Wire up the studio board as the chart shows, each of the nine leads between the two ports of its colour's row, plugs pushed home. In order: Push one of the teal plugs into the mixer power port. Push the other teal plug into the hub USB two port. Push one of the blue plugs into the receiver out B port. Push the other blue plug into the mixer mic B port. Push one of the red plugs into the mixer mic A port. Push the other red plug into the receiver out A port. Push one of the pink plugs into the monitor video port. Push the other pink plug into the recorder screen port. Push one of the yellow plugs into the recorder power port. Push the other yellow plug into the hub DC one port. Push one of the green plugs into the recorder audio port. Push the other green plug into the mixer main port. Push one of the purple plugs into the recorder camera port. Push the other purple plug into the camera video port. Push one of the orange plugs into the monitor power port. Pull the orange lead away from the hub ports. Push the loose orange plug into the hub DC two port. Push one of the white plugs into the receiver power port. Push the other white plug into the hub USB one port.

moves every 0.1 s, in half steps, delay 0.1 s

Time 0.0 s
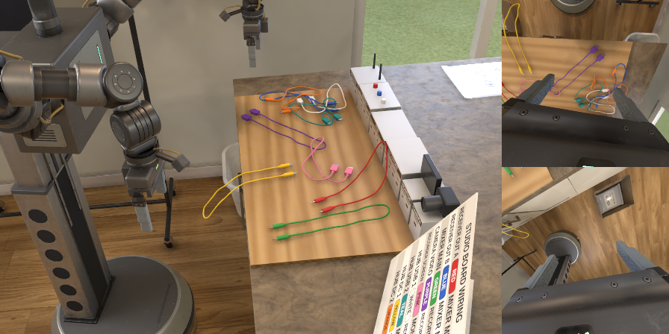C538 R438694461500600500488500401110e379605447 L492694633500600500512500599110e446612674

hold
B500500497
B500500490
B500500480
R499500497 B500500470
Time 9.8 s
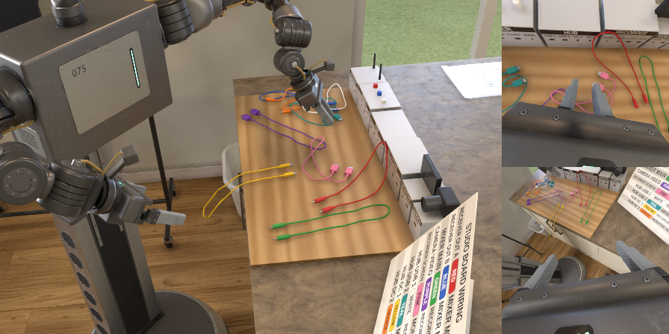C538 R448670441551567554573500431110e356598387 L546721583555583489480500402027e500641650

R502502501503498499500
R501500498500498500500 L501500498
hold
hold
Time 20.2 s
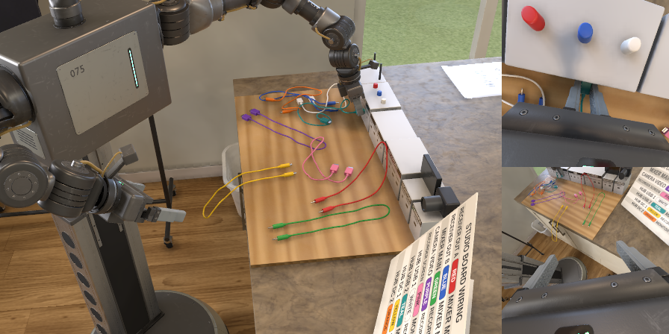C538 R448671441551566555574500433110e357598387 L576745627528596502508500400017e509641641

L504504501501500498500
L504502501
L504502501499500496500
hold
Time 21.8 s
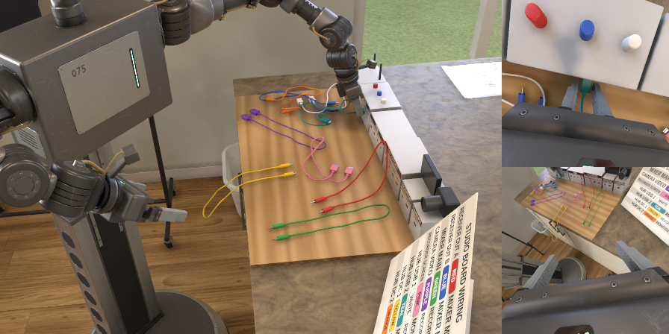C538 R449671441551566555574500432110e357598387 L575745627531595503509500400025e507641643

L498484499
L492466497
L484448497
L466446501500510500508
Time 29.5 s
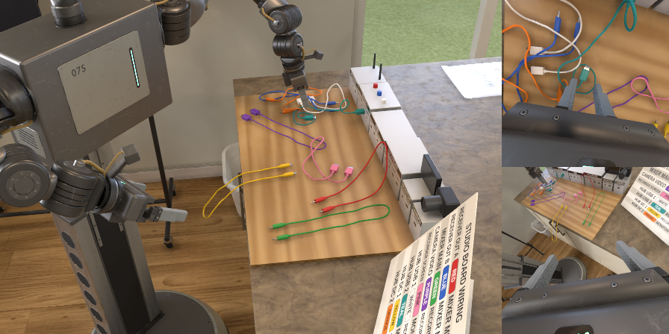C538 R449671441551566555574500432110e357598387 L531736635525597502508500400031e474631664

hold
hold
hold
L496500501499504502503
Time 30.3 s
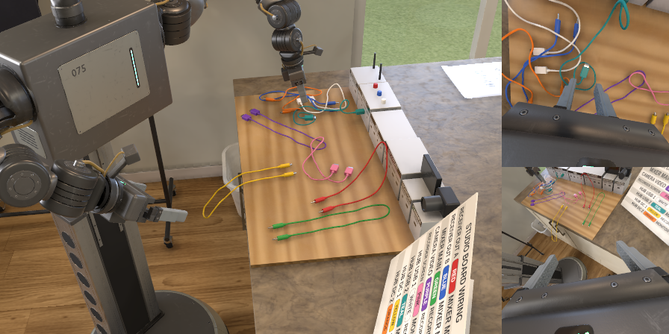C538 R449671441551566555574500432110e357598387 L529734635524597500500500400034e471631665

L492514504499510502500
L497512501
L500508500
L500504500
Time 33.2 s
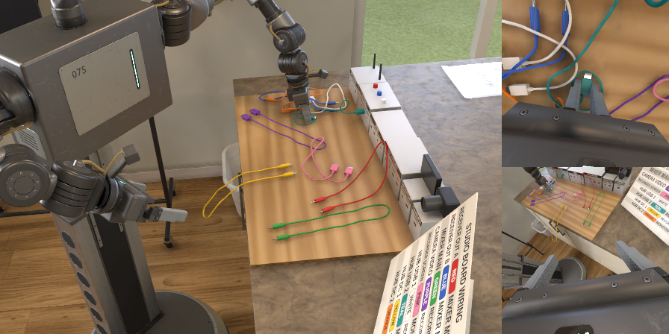C538 R449671441551566555574500432110e356599387 L534754636523597498493500400017e486637658

L501472498
L506446489
L517424476501498498500
L536418453501496498500
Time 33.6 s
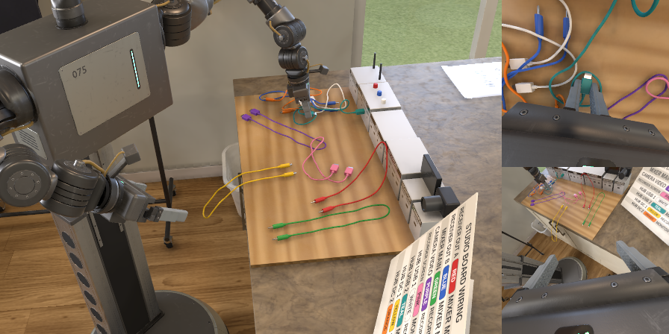C538 R449671441551566555574500432110e356599387 L535746634524597498493500400017e482634661

L557426429500492500500
L576454406500490500500
L587478391500490500500
L592492384501490498500
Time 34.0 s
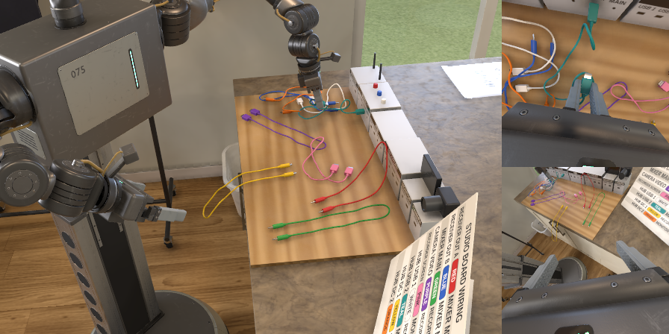C538 R448671441551566555574500432110e356599387 L547734619525597499499500400017e494636653

L587498391501488498500
L573502407501490498500e587518421
L559508428501492498500e570510427
L548520455
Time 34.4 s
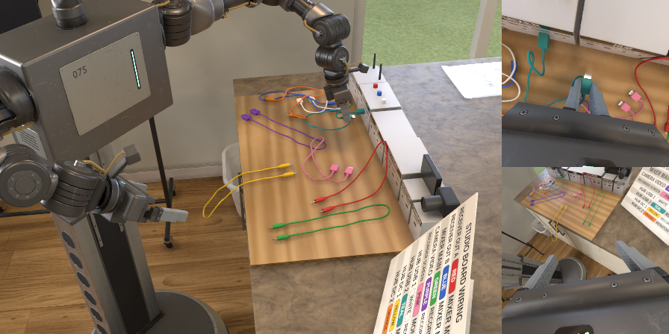C538 R449671441551566555574500432110e357598387 L564734598525597501506500400017e513640637

L536534481
L529542495
L523540502
L516530502
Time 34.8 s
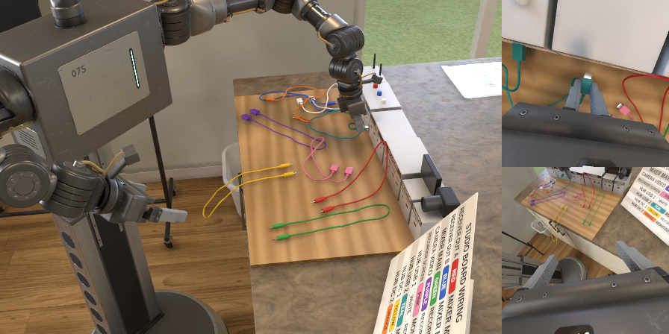C538 R449671441551566555574500432110e357598387 L572741594525597502508500400017e518643630

L510518501
L504508499
hold
hold
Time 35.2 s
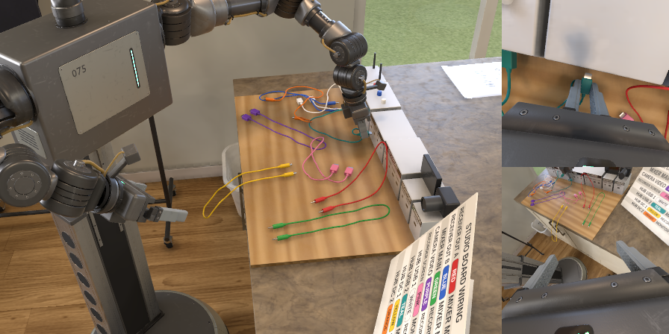C538 R449671441551566555574500432110e357598387 L574744594525597502508500400017e519644629

hold
L502500501500500500490
L504500501
L506500500
L508500501
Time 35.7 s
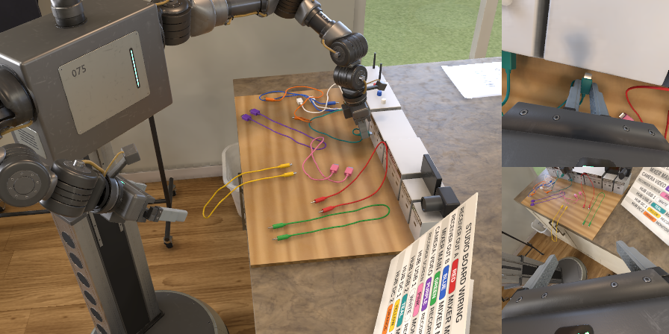C538 R449671441551566555574500432110e357598387 L574745594525597502508500400017e519644628

L510500501
L510498501
L511498500
L511498500
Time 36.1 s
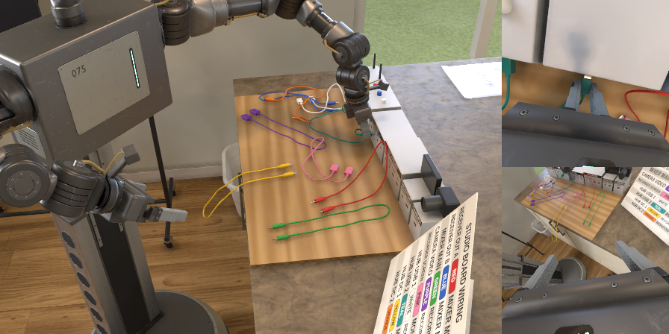C538 R449671441551566555574500432110e357598387 L576745594525597502507500400017e520645627

L513498500
L515498501
L519498500
L521498501499498496500
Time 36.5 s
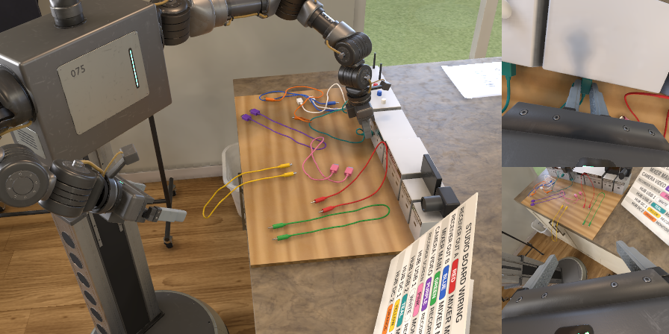C538 R448671441551566555574500432110e357598387 L577745594524597502507500400017e520645626

L523500502
L525500502
L523498502
L527500501
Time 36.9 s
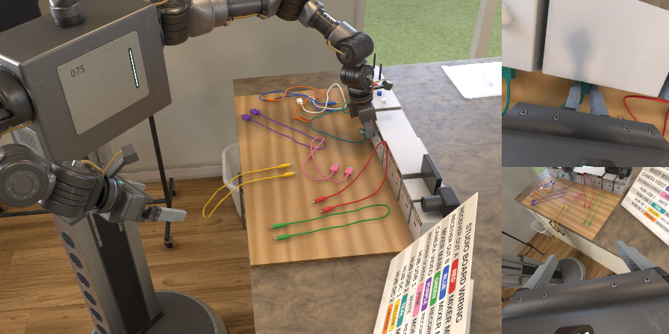C538 R448670441551566555574500432110e357598387 L578745594523597502508500400017e521645625

L531500502
L506502502499500496500
hold
hold
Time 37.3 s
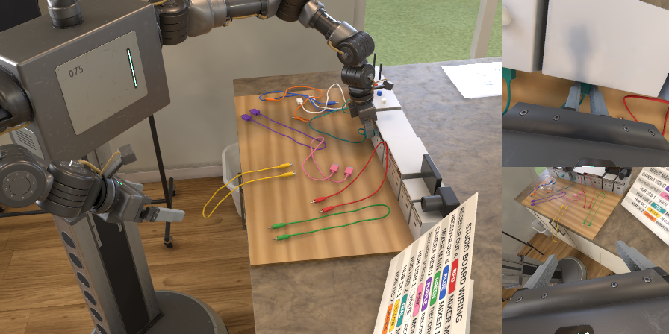C538 R448671441551566555574500432110e357598387 L578745594524597502508500400017e520645626

hold
hold
hold
L503498499501500496500
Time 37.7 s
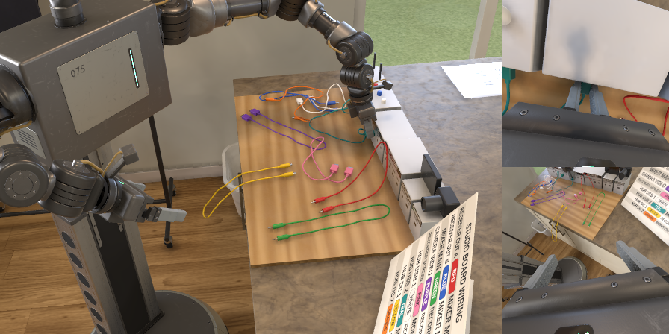C538 R448671441551566555574500432110e357598387 L578745594524597501507500400017e521645626

L496498499
R502500501
L496498501
R496500499 L496498499
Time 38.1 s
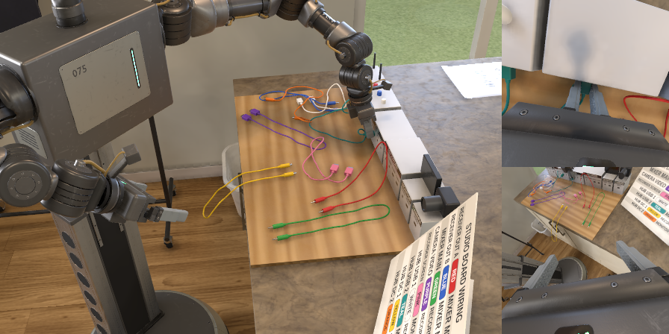C538 R449671441551566555574500432110e357598387 L578745594526597502507500400017e520645627

hold
hold
L498498499
hold
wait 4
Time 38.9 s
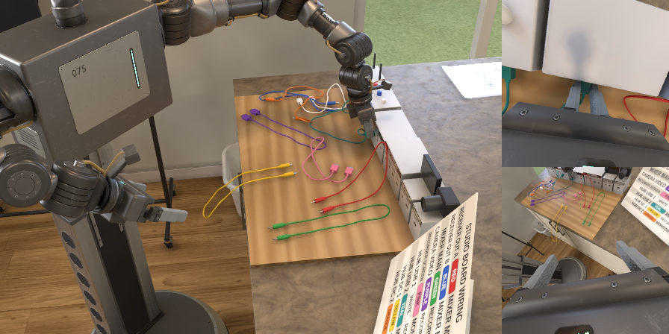C538 R449671441551566555574500432110e357598387 L578745594526597502507500400017e520645627

hold
hold
L498498499500500500510
L498498499500500500508
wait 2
L500498500
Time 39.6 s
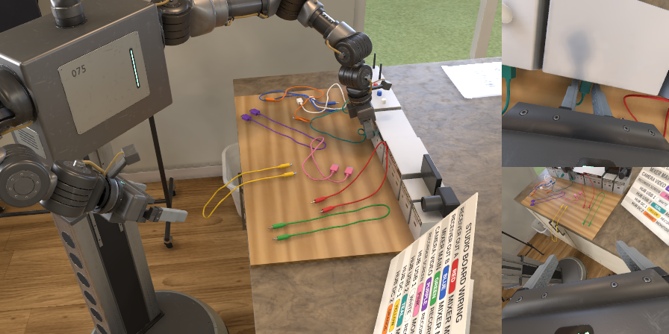C538 R449671441551566555574500432110e357598387 L578744594526597502507500400025e520645627

L497490501
L494476500
L487458500
L478446503500498500503
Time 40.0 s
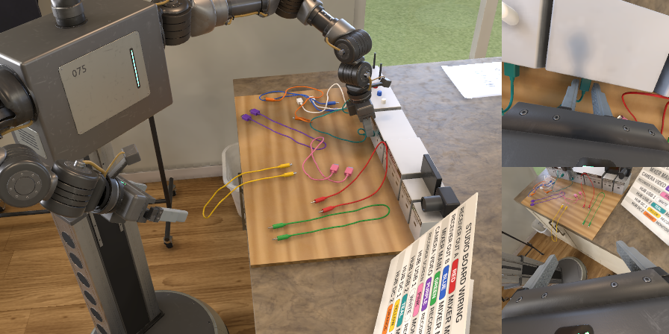C538 R449671441551566555574500432110e357598387 L577740594526597502507500400025e519643629

L467454514
L461470531
L462486561
L460496588499500502500
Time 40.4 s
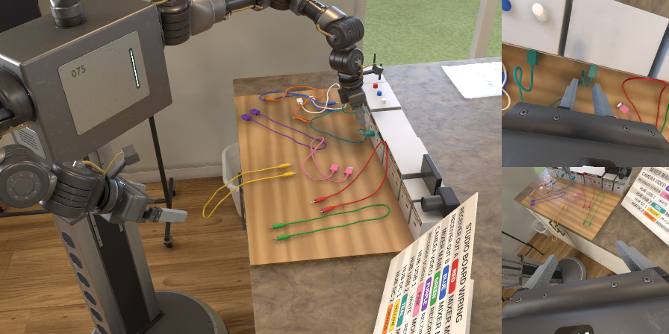C538 R449671441551566555574500432110e357598387 L569733601526596502508500400028e512640638

L457500610499498502500
L455500622499498502500
L453500628
Re500500500 L454500630499498502500e421486557
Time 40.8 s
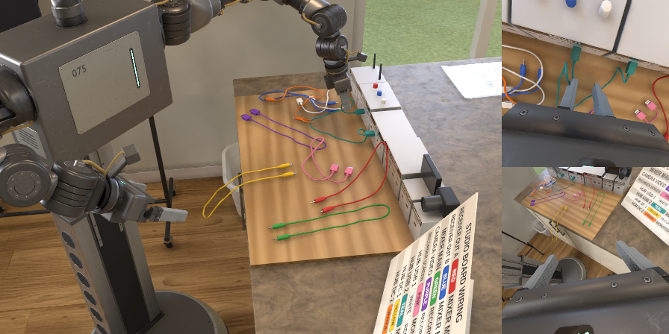C538 R449671441551566555574500433110e357598387 L560733625525597502509500400028e497636652

L455500626e426490548
L458502619e433490540
L463508604
L471514583500498500500
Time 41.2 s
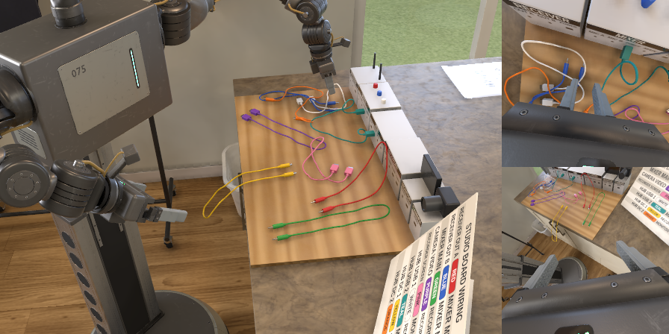C538 R449671441551566555574500432110e357598387 L552734649524597502510499401028e484634660

L481516553
L491516526
L497514509502500501500
L500508500
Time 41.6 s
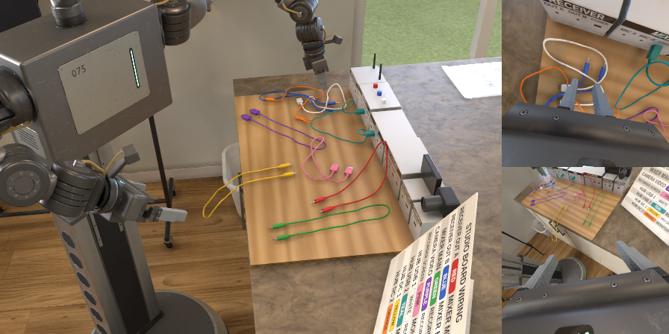C538 R449671441551566555574500432110e357598387 L549737657524597502511500401028e482634661

hold
hold
L500502500
L512506502
L527514503500502500500
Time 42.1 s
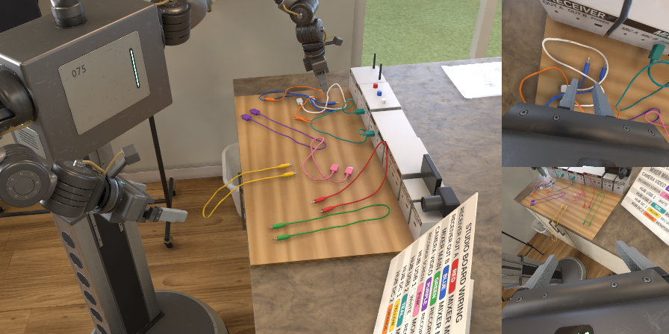C538 R449671441551566555574500432110e357598387 L549738657524597503511500401028e483634660

L533526503500504500500
L531538502500504500500
L519548500
L508552501
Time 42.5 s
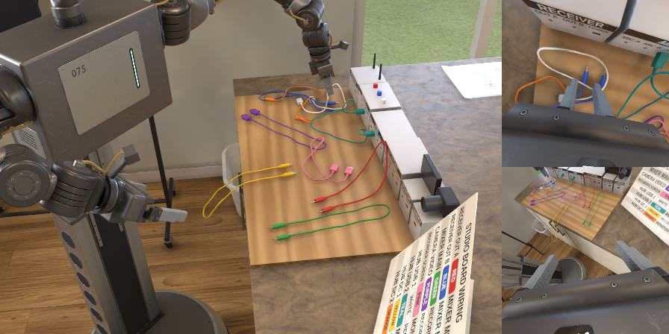C538 R449671441551566555574500432110e357598387 L556744657524597502509500400028e491637655

L502548501
L499538502
L500524500
L500514500
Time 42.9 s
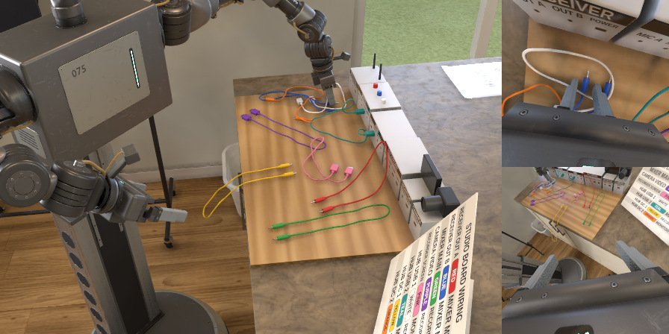C538 R449671441551566555574500432110e357598387 L556753658524597502508500400028e497639652

hold
L498502499
hold
L498500499500500500494
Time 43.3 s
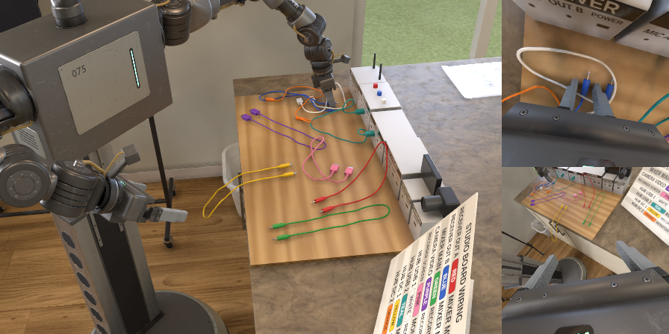C538 R449671441551566555574500432110e357598387 L556754658524597502509500400028e497640651

L500500500
hold
L500500500500500500494
hold
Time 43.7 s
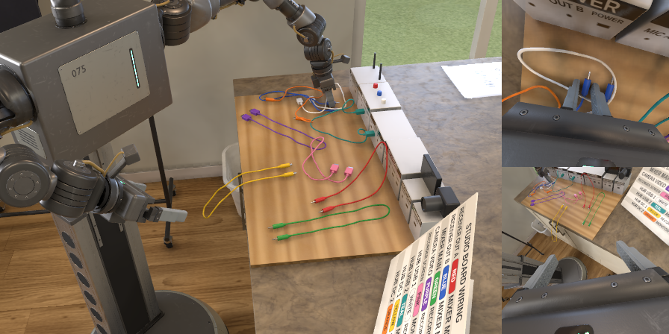C538 R449671441551566555574500432110e357598387 L556754658524597502509500400017e497640651

L500500500500500500494
hold
L500500500500500500496
hold
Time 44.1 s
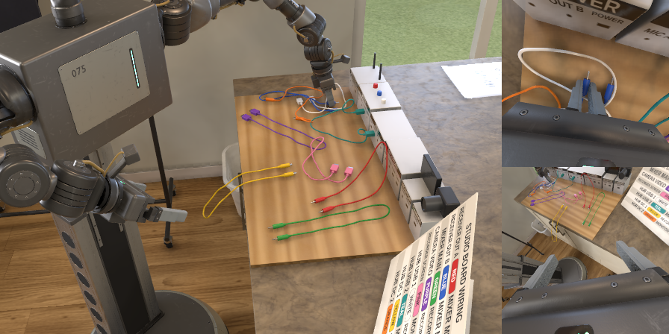C538 R449671441551566555574500432110e357598387 L556754658524597502509500400011e498640651

hold
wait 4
L507496498500502500500
L515490499
L523484500500502500500
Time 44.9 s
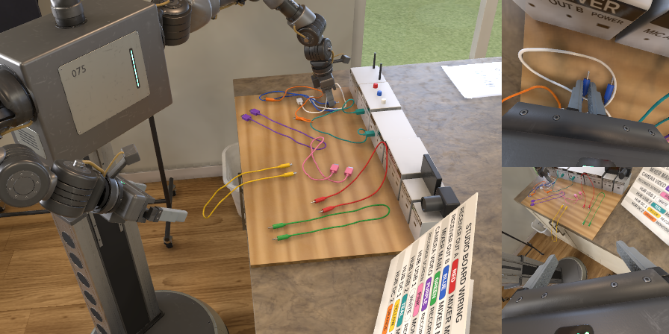C538 R449671441551566555574500432110e357598387 L557754657524597502508500400011e498640651

L529478502
L534472501
L533468503
L529470502
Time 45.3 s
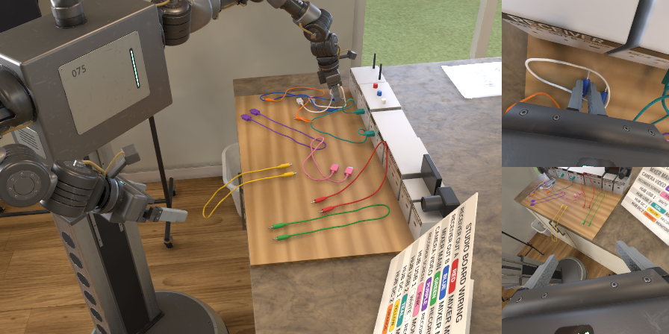C538 R449671441551566555574500432110e357598387 L563749658524597501507500400011e499640650

L525472500
L516472502
L506472502
L496462505
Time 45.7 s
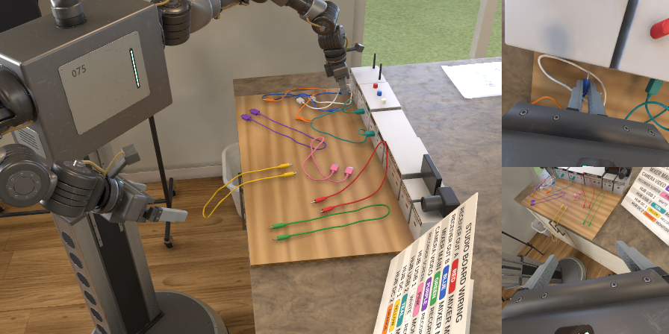C538 R449671441551566555574500432110e357598387 L567743658524597502507500400011e499639650

L492450510
L481454525501500498500
L473468539
L476490543501500498500
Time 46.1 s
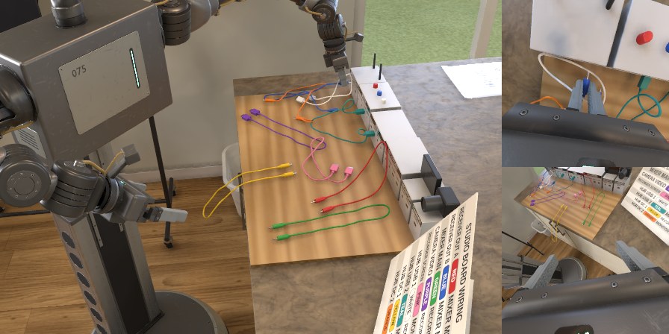C538 R449671441551566555574500432110e357598387 L565734662525597502507500400011e493636655

L486512533
L502530520
L516538510501500498500
L522540504
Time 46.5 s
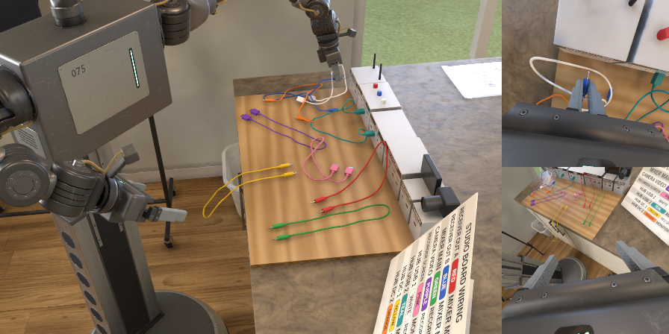C538 R449671441551566555574500432110e357598387 L563737668525597502507500400011e494637654

L519534500
L513524500
L506514502500500500500
L502506501
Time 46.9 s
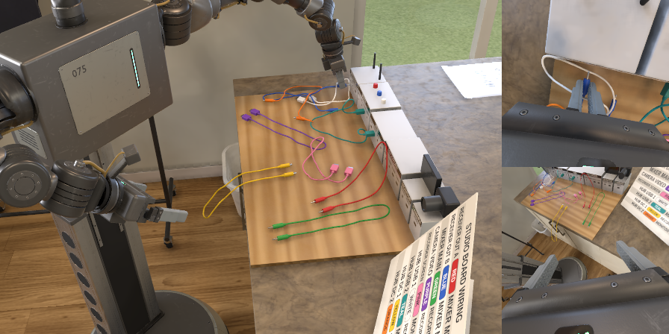C538 R449671441551566555574500432110e357598387 L567744668526597502507500400011e500640650

hold
hold
hold
hold
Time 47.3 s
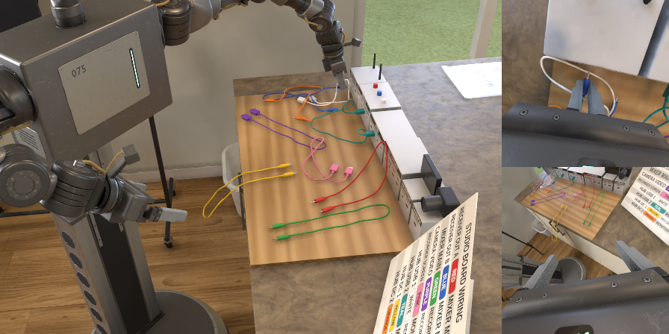C538 R449671441551566555574500432110e357598387 L567745668526597502507500400011e500640649

hold
hold
hold
hold
hold
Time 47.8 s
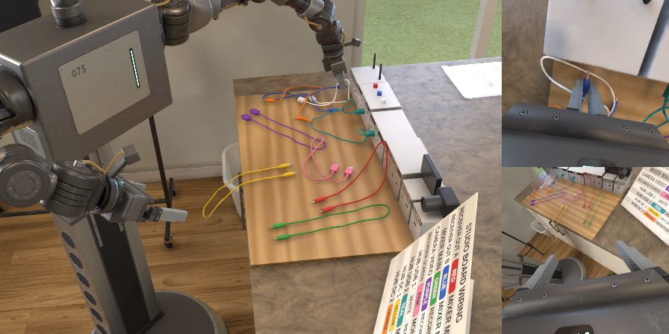C538 R449671441551566555574500432110e357598387 L567745668526597502507500400011e500640649

hold
hold
hold
hold
hold
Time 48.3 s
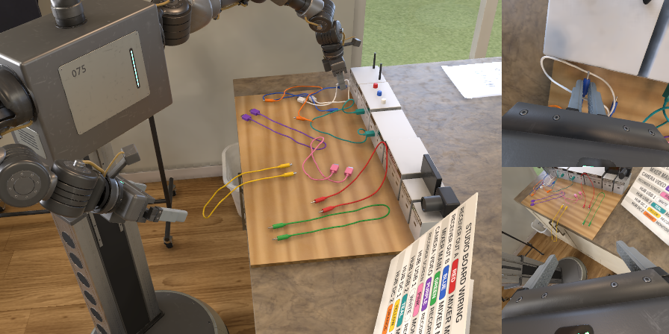C538 R449671441551566555574500432110e357598387 L567745668526597502507500400011e500640649

L502500501500500500490
L504500501
L506500502
L508500501
L510500501
